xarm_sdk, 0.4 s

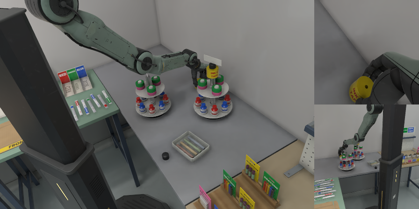R 757 -140 39, 0 0 -100, 99 -15 0, 49, tips 20 21 148, 31 89 150, 8 88 150, -13 48 77. Base. Camera -395 -655 893, 63 47 -62, 50 -86 -14
arm.set_servo_cartesian([757.0, -140.0, 39.5, -179.9, 0.0, 81.4])
arm.set_gripper_position(359)
arm.move_thumb(19.6, 20.7, 148.3)
arm.move_index(30.8, 89.1, 149.8)
arm.move_middle(8.1, 87.8, 150.1)
arm.move_ring(-13.3, 48.4, 76.7)
base.move(0.0, 0.0, 0.0)

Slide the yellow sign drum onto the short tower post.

arm.set_servo_cartesian([757.4, -133.7, 92.4, -180.0, 0.0, 81.7])
arm.set_gripper_position(244)
arm.move_thumb(20.5, 40.1, 145.6)
arm.move_index(30.0, 79.9, 148.7)
arm.move_middle(8.1, 76.8, 147.2)
arm.move_ring(-13.3, 48.9, 71.6)
base.move(-0.2, 0.0, 0.0)
